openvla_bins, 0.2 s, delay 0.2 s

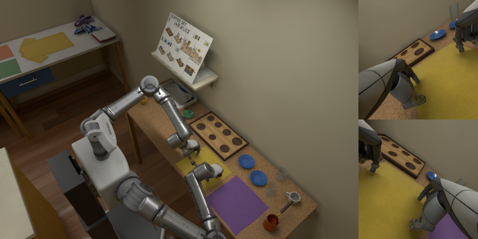R 192 330 1494, -3 64 77, 80 -45 40, 37, tips 13 14 134, 16 88 135, 7 47 80, -11 43 72. L 89 224 1592, 6 72 70, -82 43 -38, 21, tips 14 -25 134, 16 -77 135, 6 -47 80, -11 -43 71. Base. Camera 1360, -1 -68 -74

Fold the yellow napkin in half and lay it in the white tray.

128 128 128 128 128 128 95 128 128 128 128 128 128 128 128 128 128 128 128 128 128 128 128 128 128 91 128 129 128 128 127 128 128 128 128 128 128 128 128 128 128
